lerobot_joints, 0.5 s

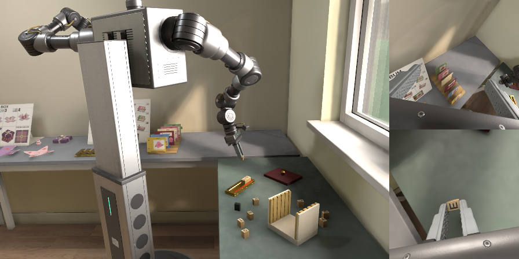R joints 67 6 -125 73 -65 -24 56, 470 -191 816, 11 -32 -94, -94 -33 0, 20. L joints 92 124 -56 129 -62 30 -74, 298 536 1373, 74 -29 -60, -24 -96 16, 110. Torso joints 922. Base. Camera -685 -957 1370, 70 65 -28, 67 -74 -5
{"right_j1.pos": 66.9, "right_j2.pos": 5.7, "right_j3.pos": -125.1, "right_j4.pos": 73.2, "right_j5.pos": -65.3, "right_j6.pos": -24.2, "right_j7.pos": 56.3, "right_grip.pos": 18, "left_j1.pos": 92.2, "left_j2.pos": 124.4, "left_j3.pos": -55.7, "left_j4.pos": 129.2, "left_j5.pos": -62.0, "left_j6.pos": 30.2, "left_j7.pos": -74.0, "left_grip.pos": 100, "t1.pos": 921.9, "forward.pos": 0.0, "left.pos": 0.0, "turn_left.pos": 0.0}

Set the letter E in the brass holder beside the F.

{"right_j1.pos": 65.5, "right_j2.pos": 28.1, "right_j3.pos": -125.2, "right_j4.pos": 106.1, "right_j5.pos": -59.7, "right_j6.pos": -50.7, "right_j7.pos": 28.6, "right_grip.pos": 0, "left_j1.pos": 92.2, "left_j2.pos": 124.4, "left_j3.pos": -55.5, "left_j4.pos": 129.1, "left_j5.pos": -62.1, "left_j6.pos": 30.3, "left_j7.pos": -74.0, "left_grip.pos": 100, "t1.pos": 921.2, "forward.pos": 0.0, "left.pos": 0.0, "turn_left.pos": 0.0}
